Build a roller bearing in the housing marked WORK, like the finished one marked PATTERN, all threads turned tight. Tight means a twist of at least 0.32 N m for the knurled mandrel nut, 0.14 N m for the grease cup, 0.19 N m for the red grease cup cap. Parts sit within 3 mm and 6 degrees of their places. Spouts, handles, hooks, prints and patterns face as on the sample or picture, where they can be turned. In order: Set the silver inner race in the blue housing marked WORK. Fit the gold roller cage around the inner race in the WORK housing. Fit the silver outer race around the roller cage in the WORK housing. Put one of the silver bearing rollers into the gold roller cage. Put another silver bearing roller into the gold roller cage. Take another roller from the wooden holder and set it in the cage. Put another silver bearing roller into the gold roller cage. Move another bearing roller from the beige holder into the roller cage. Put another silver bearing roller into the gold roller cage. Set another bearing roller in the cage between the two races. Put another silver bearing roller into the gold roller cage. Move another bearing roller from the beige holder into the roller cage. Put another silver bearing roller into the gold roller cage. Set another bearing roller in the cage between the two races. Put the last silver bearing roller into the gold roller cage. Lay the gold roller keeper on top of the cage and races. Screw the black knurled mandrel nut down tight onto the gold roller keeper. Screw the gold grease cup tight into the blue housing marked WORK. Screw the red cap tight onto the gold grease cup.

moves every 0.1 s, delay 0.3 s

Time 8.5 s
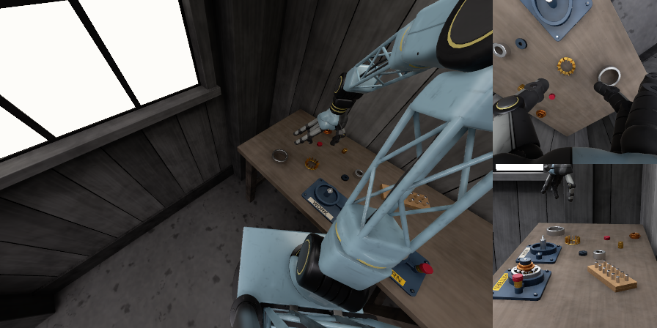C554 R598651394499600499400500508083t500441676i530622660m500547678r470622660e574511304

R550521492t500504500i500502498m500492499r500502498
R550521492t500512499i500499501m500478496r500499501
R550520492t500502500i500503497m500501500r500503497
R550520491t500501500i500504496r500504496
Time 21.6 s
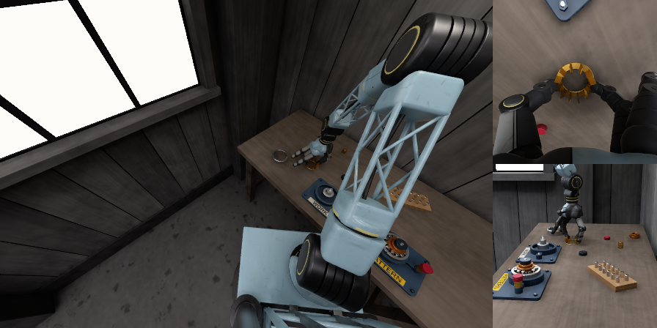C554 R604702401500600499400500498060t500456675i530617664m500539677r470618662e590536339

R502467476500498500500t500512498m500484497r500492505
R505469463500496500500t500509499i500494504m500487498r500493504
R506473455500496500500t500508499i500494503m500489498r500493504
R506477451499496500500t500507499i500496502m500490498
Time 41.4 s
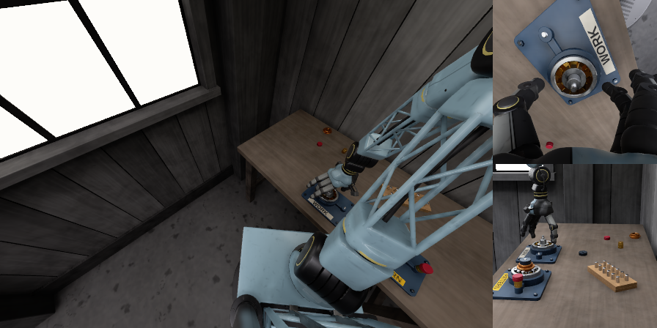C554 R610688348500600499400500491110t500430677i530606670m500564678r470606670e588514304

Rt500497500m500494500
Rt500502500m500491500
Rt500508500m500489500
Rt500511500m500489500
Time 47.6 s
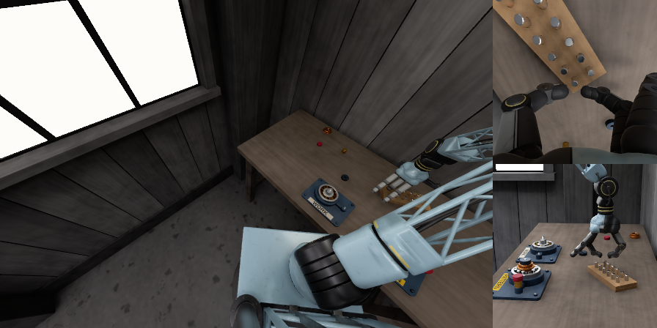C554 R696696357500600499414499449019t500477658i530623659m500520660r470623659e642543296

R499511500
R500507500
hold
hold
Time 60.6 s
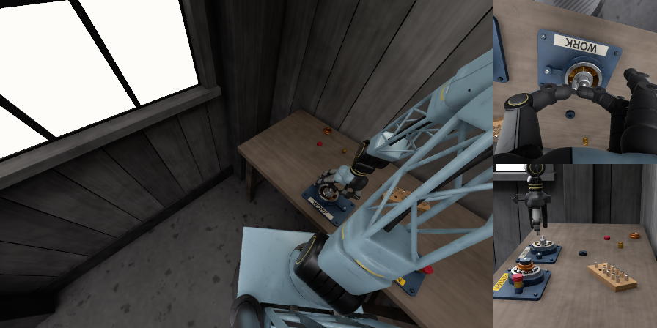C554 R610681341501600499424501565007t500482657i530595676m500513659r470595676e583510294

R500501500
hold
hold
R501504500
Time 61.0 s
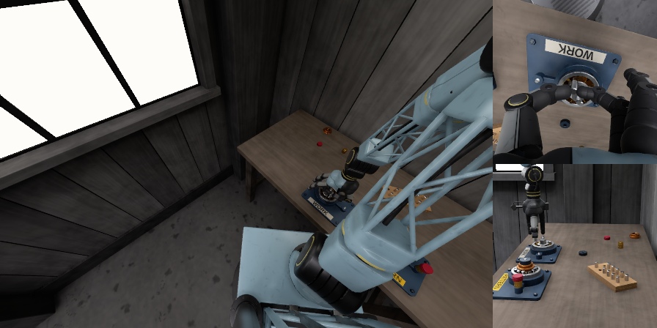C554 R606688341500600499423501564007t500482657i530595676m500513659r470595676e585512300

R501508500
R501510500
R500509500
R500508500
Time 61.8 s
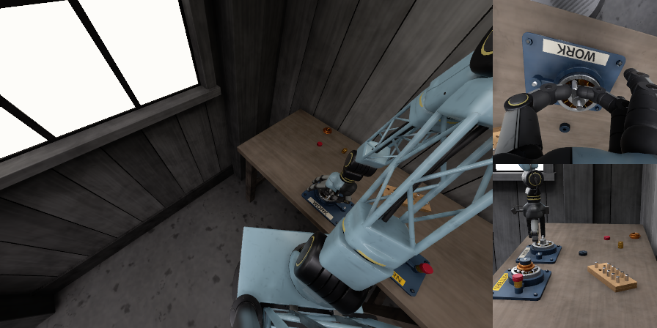C554 R607693341500600499423501564007t500482657i530595676m500513659r470595676e589515305

R500502499t500499500m500501500
hold
hold
Rt500499499m500500499
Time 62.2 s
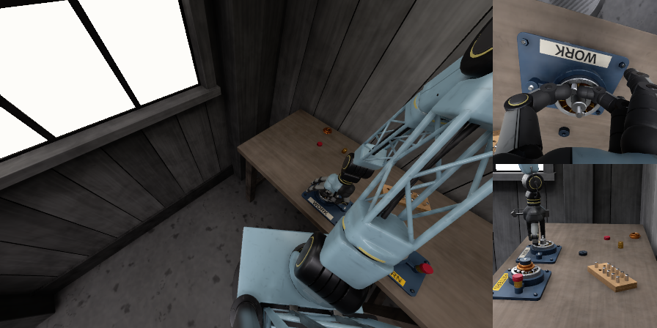C554 R607696341500600499423501564007t500482657i530595676m500513660r470595676e590517308

Rt500497499m500503499
Rt500495499m500504499
Rt500496500i500504498m500504500r500504498
Rt500499501i500515492m500503501r500515492
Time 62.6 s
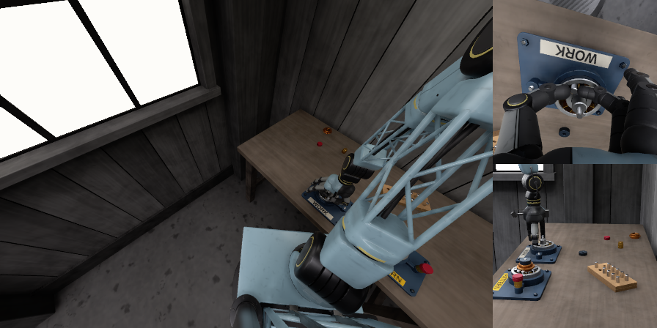C554 R607696340500600499423501564010t500481657i530595676m500515660r470595676e590517309

Ri500517491r500520489
Ri500516490r500519488
Ri500514490r500515489
Ri500512491r500510492
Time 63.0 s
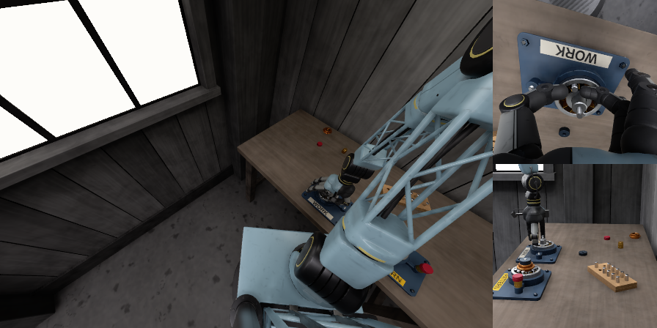C554 R607696340500600499423501564018t500477657i530600674m500519659r470600674e590517308

Ri500509493r500507494
R500498500m500501500
R500490500i500502498
R501481500
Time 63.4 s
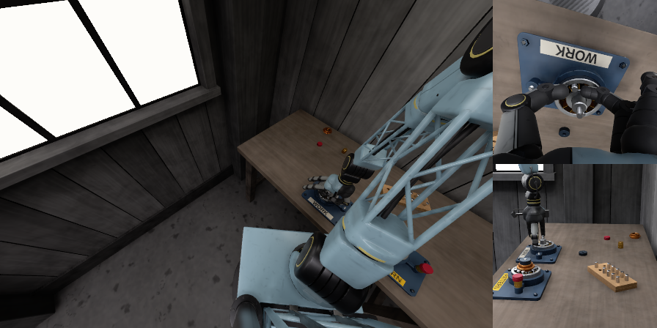C554 R607696340500600499423501564018t500478657i530620661m500519660r470621660e590517308

R506470500
R514464501500501500500
R529467500500503501500
R543476501500505501500
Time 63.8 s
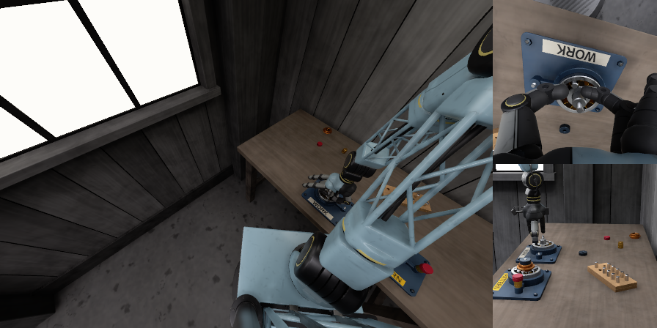C554 R607693340500600499423501564019t500478657i530624658m500520660r470624657e588514304

R551487501499506500500
R553495501499507500500
R553501501499507500500
R554504501500506499500e525511512
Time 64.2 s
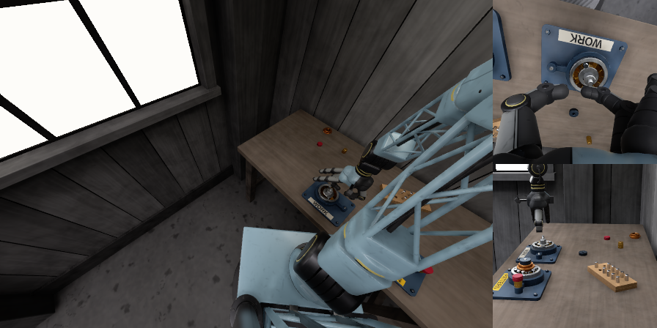C554 R619679341500600500426500567019t500478657i530624657m500520660r470624657e586510292

R554506501500506499500
R553506501500506499500
R553506501500506499500
R554506501500507499500
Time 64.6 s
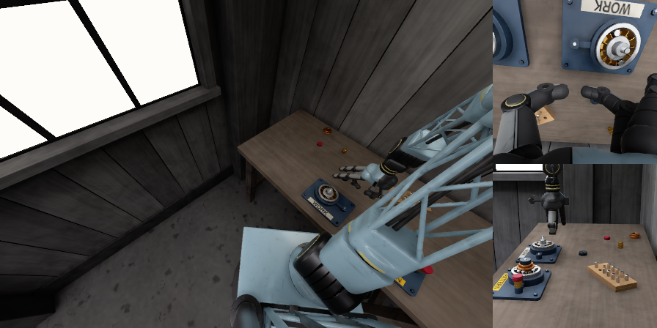C554 R641678341499600499433500574019t500478657i530624657m500520660r470624657e596513294

R553506501500507499500
R553506502500506499500
R552506502500506499500
R553506501500506499500
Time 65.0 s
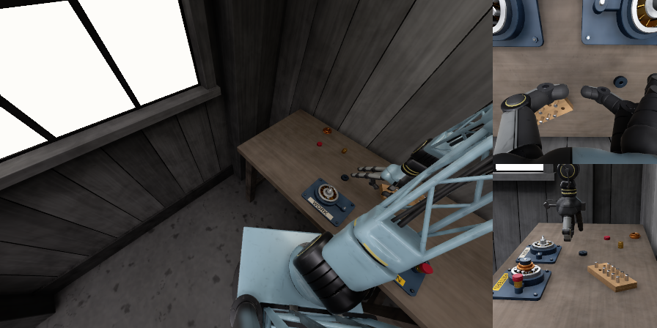C554 R664681342499600499440500580019t500478657i530624657m500520660r470624657e609520298

R553506501501506499500
R553505501501506499500
R552505501500506499500
R552506501500506499500
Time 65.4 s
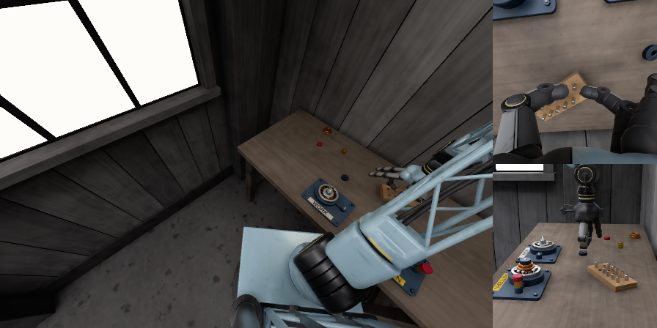C554 R687684343499600498448501586019t500478657i530624657m500520660r470624657e622529302

R553506501500506499500
R552506501500506499500
R547510501500505499500
R539514501500503499500
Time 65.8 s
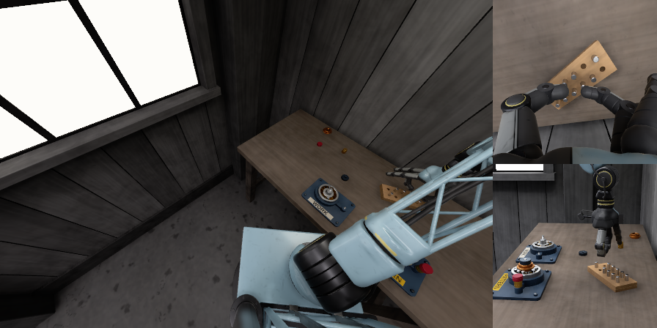C554 R710686343499600499456501590019t500478657i530624657m500520660r470624657e635539303

R524517501
R511517500
R502510501501500499500
hold
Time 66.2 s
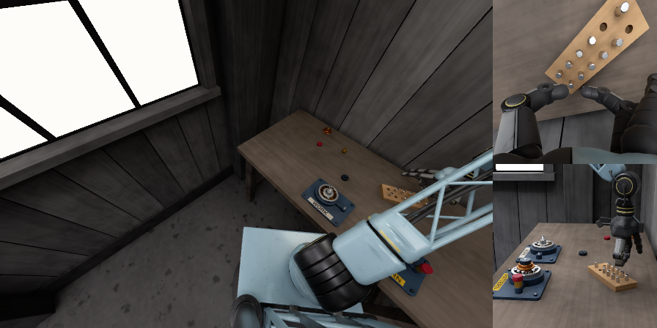C554 R730691343499600498463501593019t500478657i530624657m500520660r470624657e646552306

R499500500
hold
R500501500
R500506499
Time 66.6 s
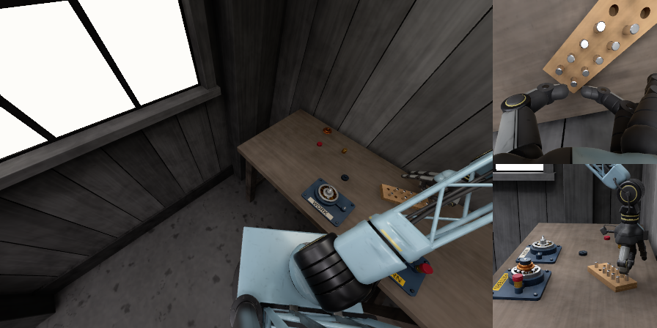C554 R733696344499600499463501593019t500478657i530624657m500520660r470624657e649556306

R500511499
R500513500
R500511500
R499507500
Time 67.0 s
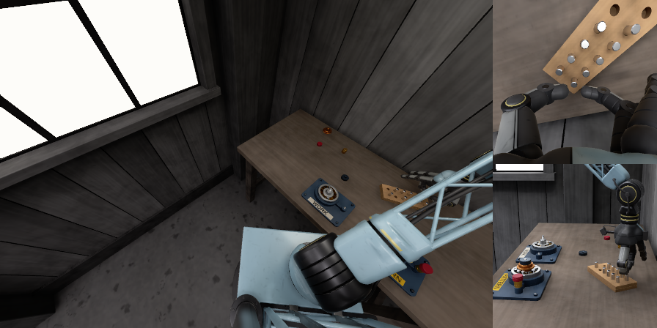C554 R733697344499600499463501593019t500478657i530624657m500520660r470624657e650557306

hold
R500500500
Rt500502500m500499500
Rt500505500m500495500
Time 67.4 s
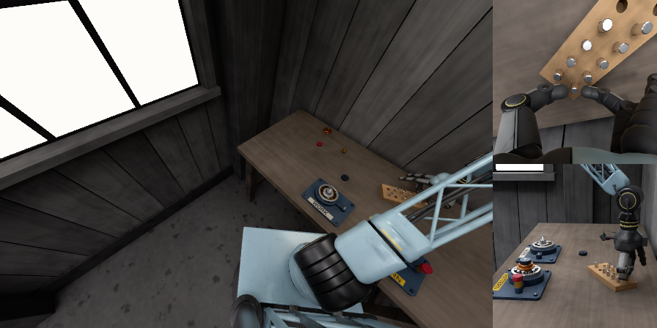C554 R733701343499600499463501593019t500478657i530624657m500520660r470624657e651559307

hold
Rm500495500
Rt500503500m500495500
Rt500499500m500498499
Rt500502498i500496504m500495497r500496504
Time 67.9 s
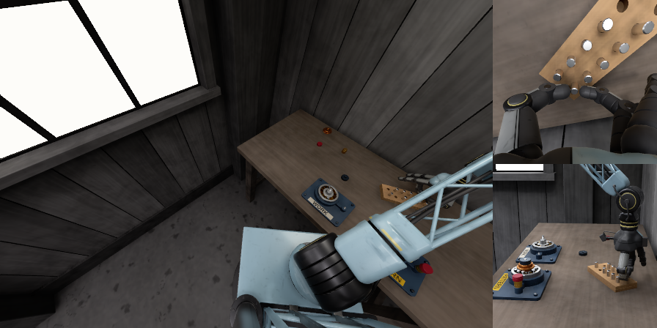C554 R733702343499600499463501593012t500481657i530624657m500517660r470624657e651559307

Rt500505497i500493506m500491495r500493506
R500499500t500506497i500493506m500491495r500493506
R500491500t500507497i500492506m500490495r500492506
R499482500i500492506r500492506
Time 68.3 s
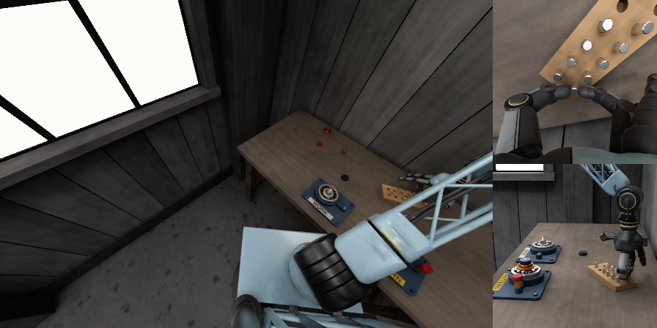C554 R733701343499600499463501593010t500481658i530624657m500514660r470624657e651559307

R495476500i500492506r500492506
R490474501i500492505r500492505
R476476502500502500500i500492505r500492505
R460482502500503500500i500492504r500492505
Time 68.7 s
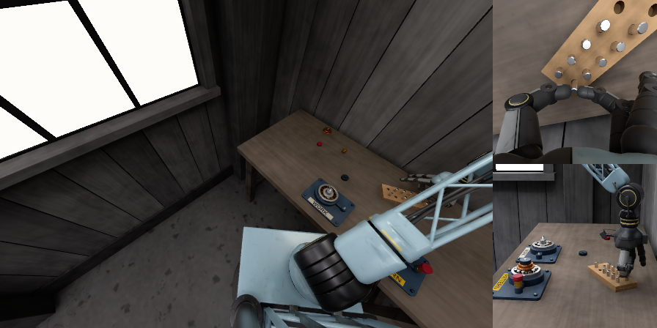C554 R733699343499600499463501593007t500482657i530616664m500513659r470616664e650557306

R451489502500504500500i500492504r500492505
R447494503500505500500
R446497503499505501500i500493503r500497501e468475507
R446497503499504501500e468477506
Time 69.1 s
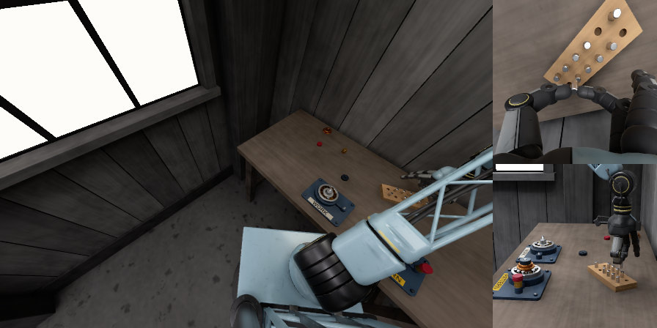C554 R723688344500600499465501594007t500483657i530605671m500513659r470605672e641546305

R446497503500505501500e469479503
R446497503500505501500i500498501r500497501e470480501
R446496503500505501500
R446497503500505501500r500496502
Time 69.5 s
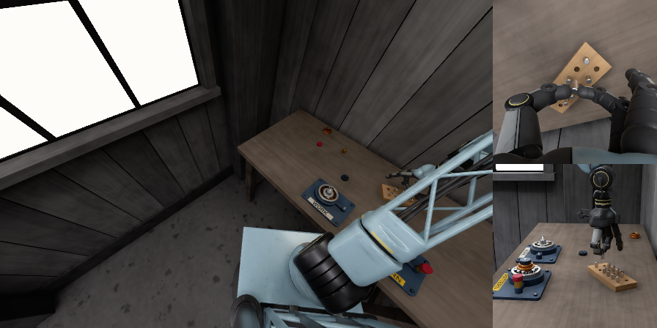C554 R701686345500600499472501596007t500483657i530596675m500513659r470599675e628535306

R446497503500505501500
R446497503499505500500
R446497504499504500500
R446497504500504501500
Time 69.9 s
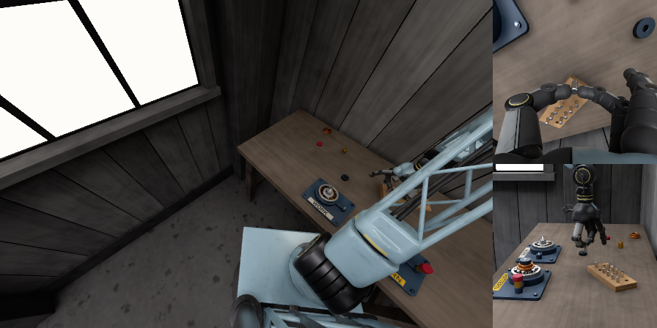C554 R677685346500600499480501598007t500483657i530595676m500513659r470596676e614526307

R447497503500505501500
R447497503500505501500
R446498503500505501500
R447498503500505501500
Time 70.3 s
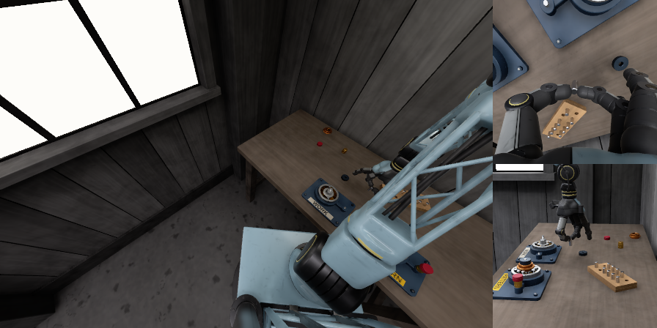C554 R654683348501600499486501599007t500483657i530595676m500513659r470595676e601519306

R451502503500503501500
R458507502500502501500
R474513501
R488515501
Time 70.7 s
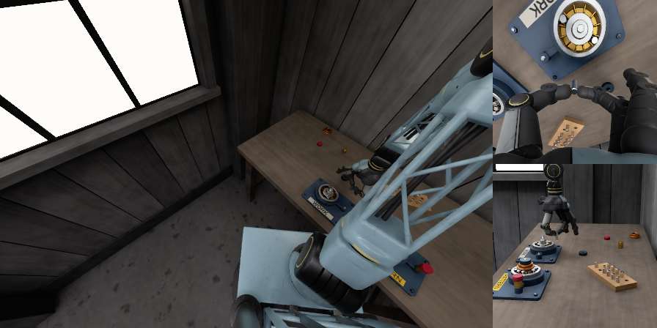C554 R634683349500600499493501600007t500483657i530595676m500513659r470595676e588515305

R497511501
hold
hold
hold
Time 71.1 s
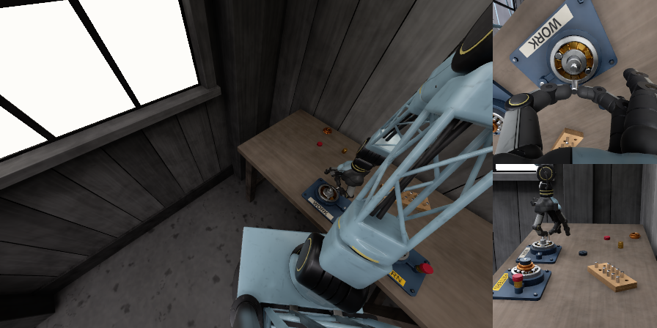C554 R618687350500600499496501600007t500483657i530595676m500513659r470595676e585515308

R500505500499500500500
R501510499498500500500
R501512499
R500512499
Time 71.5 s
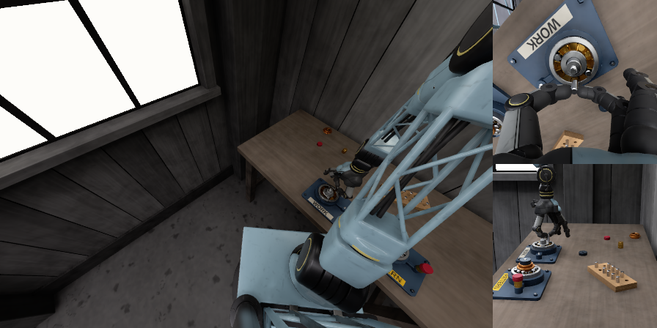C554 R618688350500600499496501600007t500483657i530595676m500513659r470595676e585515309

R500512500
R500511500t500505497m500493497
R500507500t500502499m500497499
Rt500499500m500501500
